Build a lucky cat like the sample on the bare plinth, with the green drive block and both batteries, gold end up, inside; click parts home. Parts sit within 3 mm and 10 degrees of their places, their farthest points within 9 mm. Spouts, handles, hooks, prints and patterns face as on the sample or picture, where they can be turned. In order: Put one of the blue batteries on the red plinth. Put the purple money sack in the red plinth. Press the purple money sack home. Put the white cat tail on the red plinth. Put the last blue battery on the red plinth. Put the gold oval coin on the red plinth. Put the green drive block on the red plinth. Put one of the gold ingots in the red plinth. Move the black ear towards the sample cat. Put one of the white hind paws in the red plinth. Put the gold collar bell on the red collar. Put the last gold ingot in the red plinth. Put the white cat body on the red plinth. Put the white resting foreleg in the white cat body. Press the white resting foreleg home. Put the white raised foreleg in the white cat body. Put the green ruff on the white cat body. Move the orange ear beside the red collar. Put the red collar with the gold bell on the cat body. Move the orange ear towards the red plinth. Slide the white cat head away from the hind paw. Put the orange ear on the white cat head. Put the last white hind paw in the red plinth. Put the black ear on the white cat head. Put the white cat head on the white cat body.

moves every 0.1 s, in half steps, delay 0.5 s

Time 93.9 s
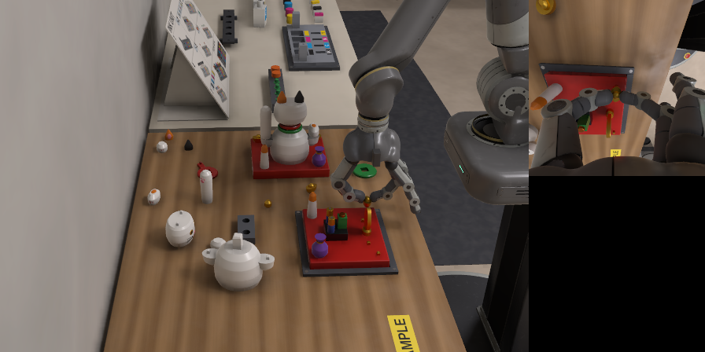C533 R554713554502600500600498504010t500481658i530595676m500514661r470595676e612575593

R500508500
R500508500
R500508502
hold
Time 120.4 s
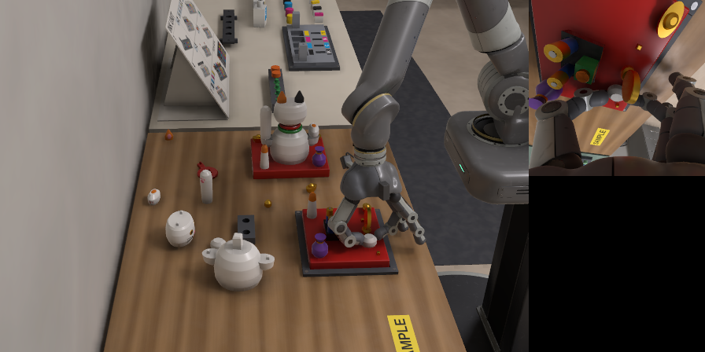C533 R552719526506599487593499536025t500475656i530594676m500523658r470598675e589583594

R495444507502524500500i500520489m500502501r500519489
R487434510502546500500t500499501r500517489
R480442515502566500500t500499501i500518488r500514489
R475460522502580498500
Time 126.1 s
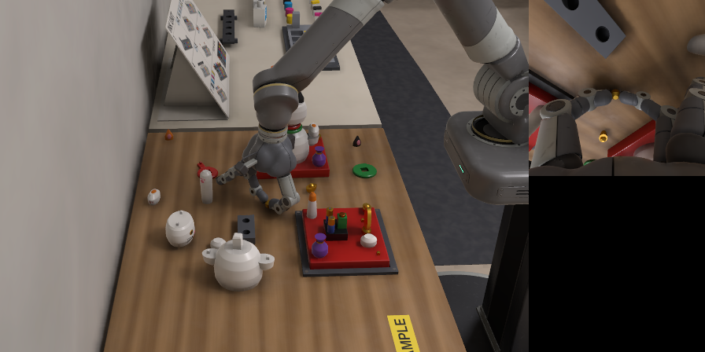C533 R502725567495600505430493571010t500480658i530621660m500513660r470619662e578591582

R416482585t500502499i500493505m500497499r500493505
R410488590i500495504r500496503
R410490590i500499500r500497502
R412492588i500501499r500500499
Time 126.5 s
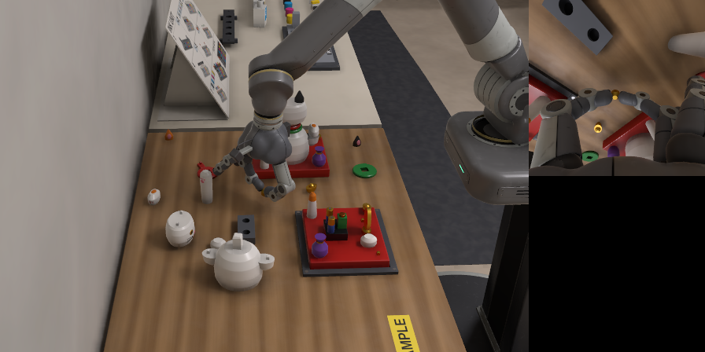C533 R499718569494600505430492571009t500481658i530617664m500513659r470616664e579590584

R417498583t500503499i500503497r500501499e447552540
R433512569r500499500
R454524547m500496498r500496502
R477524524t500503498i500505496m500495497r500494503
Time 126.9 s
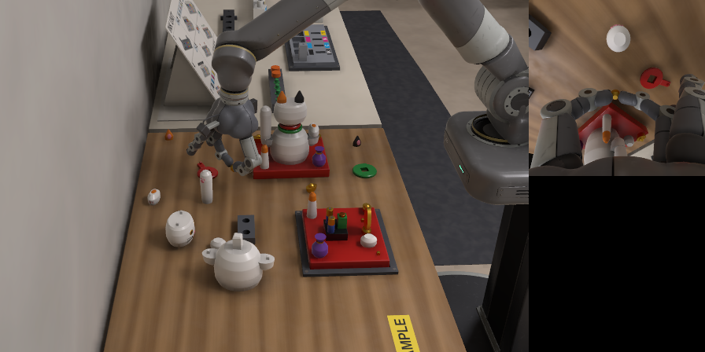C533 R479713589495600505430493571008t500481658i530610669m500513660r470610669e570595591

R493518507i500504497m500496498r500493504
R498510500
Rt500502499i500506496m500497499r500499501
R500500500i500508495r500503499
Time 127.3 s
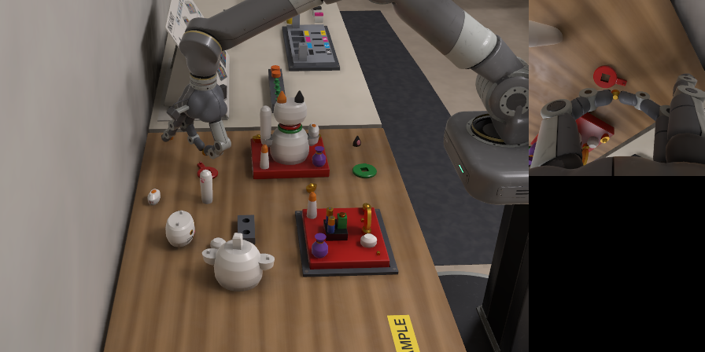C533 R463714606496600505430493571008t500481658i530607671m500513660r470609669e559607599

Rr500504498
Rt500503499i500506496m500496499r500503498
hold
hold
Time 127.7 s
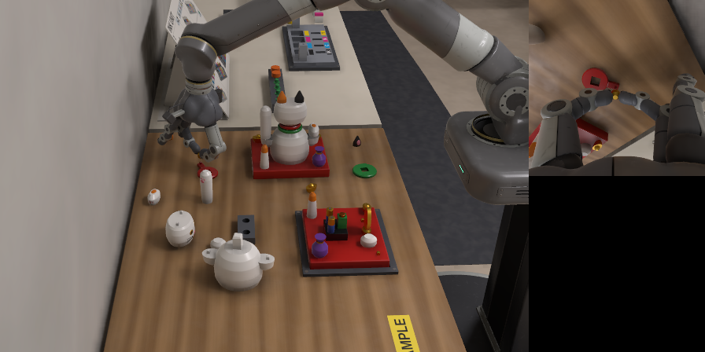C533 R461718608495600505430493571008t500481658i530606672m500513660r470602673e555611600

R500506500
R498512500500500502500
R498514500
R500510500
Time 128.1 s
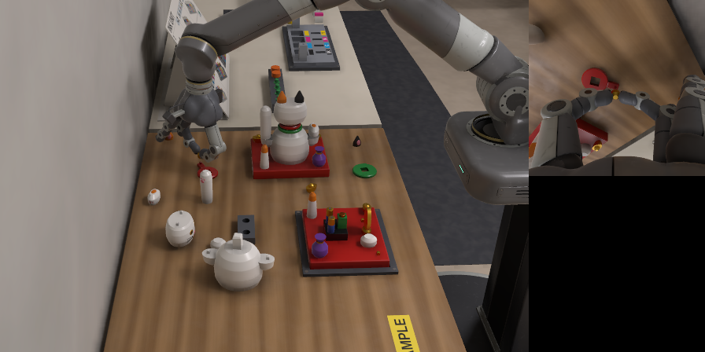C533 R461718608495600505430493571008t500481658i530613667m500513660r470605671e556611600

R502508502
R502508502m500495497r500501499
R500508500
R500510500
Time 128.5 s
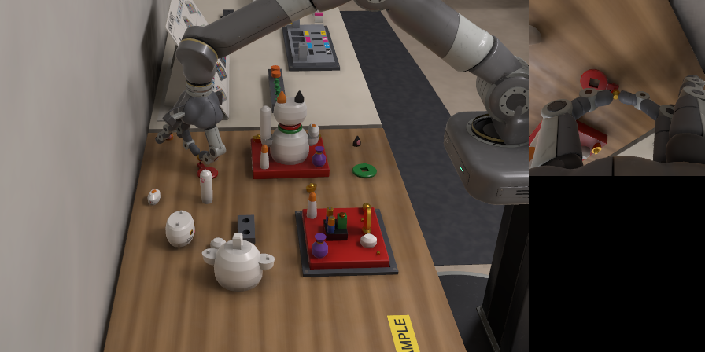C533 R460719608494600505430492571008t500482658i530613667m500513661r470606671e555611600

Rt500503498i500499500m500494497r500497502
Rt500504498i500498501m500493497r500494504
Ri500498502r500493504
Rt500505498i500500499m500492496r500492504
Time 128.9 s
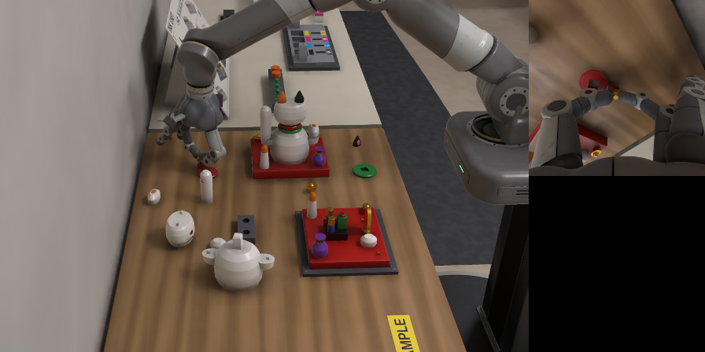C533 R461721608494600505430492571008t500482658i530613667m500513661r470606670e555611600

R502508502500498500500i500501499m500491496
R502508500500486500500i500498501r500495502
R502508500500472498500i500493504
R500508502500466498500
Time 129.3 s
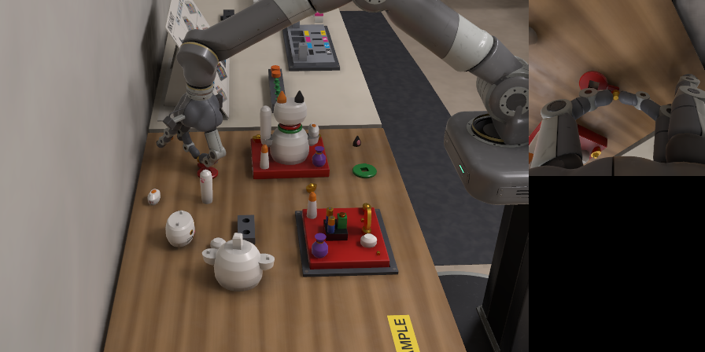C533 R460721608494600505430492571008t500481658i530608670m500513660r470603672e555612600

R500508500500466500500
R500508500500466500500i500496502
R500508500500464500500
R500508500500464498500i500496502r500499501
